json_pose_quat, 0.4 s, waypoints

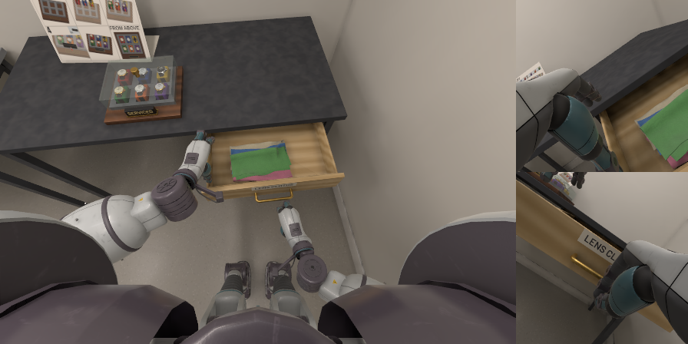R 274 -92 732, 50 9 -86, 85 16 51, 0, tips 21 53 152, 30 65 155, 6 62 153. L 426 169 885, 38 -2 -93, -93 1 -38, 119, tips 21 13 152, 30 -128 154, 5 -130 155. Base. Head 0 66. Camera 91 0 1522, 41 0 -91, 0 -100 0
{"right": {"position": [0.274, -0.092, 0.732], "rotation": [0.170, 0.615, 0.744, 0.199], "gripper": 0.000, "thumb": [0.021, 0.053, 0.152], "index": [0.030, 0.065, 0.155], "middle": [0.006, 0.062, 0.153]}, "left": {"position": [0.426, 0.169, 0.885], "rotation": [0.129, -0.690, 0.698, -0.142], "gripper": 0.119, "thumb": [0.021, 0.013, 0.152], "index": [0.030, -0.128, 0.154], "middle": [0.005, -0.130, 0.155]}, "base": [0.000, 0.000, 0.000], "head": [0.000, 1.150]}

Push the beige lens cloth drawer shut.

{"right": {"position": [0.279, -0.087, 0.732], "thumb": [0.024, 0.069, 0.146], "index": [0.029, 0.053, 0.150], "middle": [0.006, 0.060, 0.152]}, "left": {"index": [0.030, -0.130, 0.154], "middle": [0.005, -0.129, 0.154]}, "head": [-0.003, 1.151]}
